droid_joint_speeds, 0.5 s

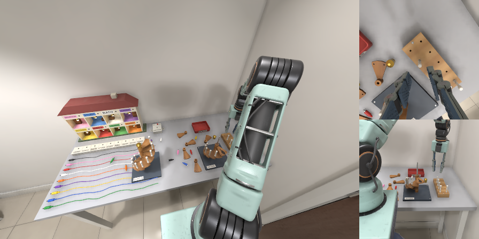R joints 38 42 2 87 -2 52 -10, 474 -334 135, -2 0 -100, -43 -90 0, 36. Torso joints 386. Base. Camera 2 117 729, 73 -15 -67, -21 -98 0

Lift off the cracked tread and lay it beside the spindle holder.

[-0.06, -0.59, 0.04, 0.43, 0.02, 0.14, -0.01, 0.74, 0.000, 0.000, 0.000, 0.000]
